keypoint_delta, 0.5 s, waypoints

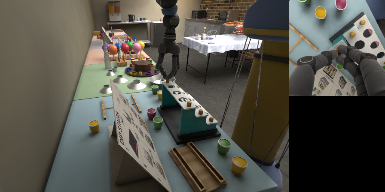R 113 318 820, -3 100 -4, 87 1 -49, 0, tips 0 -10 177, 15 11 178, -15 7 179. Base. Camera 543, -1 47 88, 100 3 0

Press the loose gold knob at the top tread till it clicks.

R496500495506501509506501509t500508497i500493497m500494497 B500500500
